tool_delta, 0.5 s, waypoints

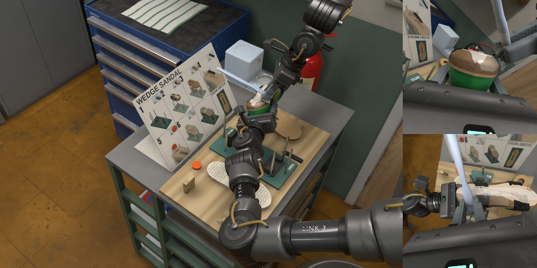R 198 771 860, -42 91 1, 23 10 97, 17. L 196 850 880, 31 15 94, 88 -43 -22, 74. Base. Camera 1096, 0 74 67, 100 0 0

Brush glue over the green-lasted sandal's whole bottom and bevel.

R478555513501504502483 L497498502493513497491 B500500500
